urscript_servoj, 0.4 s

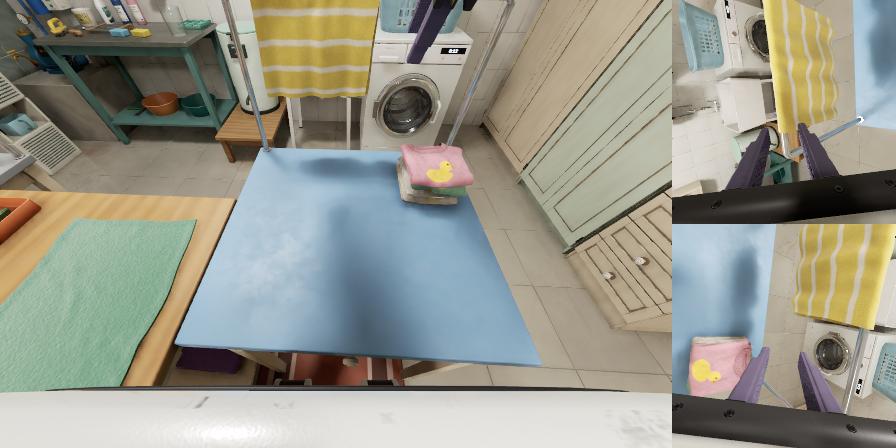R joints 128 26 -105 78 -85 75 -36, 633 -138 1119, 60 2 -80, 80 -5 60, 44. L joints 124 22 -95 58 -92 69 -53, 714 154 1213, 76 -10 -64, -64 0 -77, 43. Torso joints 267. Base. Head 0 52. Camera 145 0 1229, 61 0 -79, 0 -100 0
servoj([2.2334, 0.4556, -1.8282, 1.3695, -1.4883, 1.3148, -0.6200]) # right
rq_move(168) # right
servoj([2.1623, 0.3883, -1.6563, 1.0203, -1.6135, 1.2114, -0.9332]) # left
rq_move(170) # left
set_torso([0.267])
set_base([0.000, 0.000, 0.0000])
set_head([0.0012, 0.9093])

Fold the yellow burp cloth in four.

servoj([2.2416, 0.3612, -1.8199, 1.2593, -1.5200, 1.2867, -0.6251]) # right
set_base([0.000, 0.000, -0.0004])
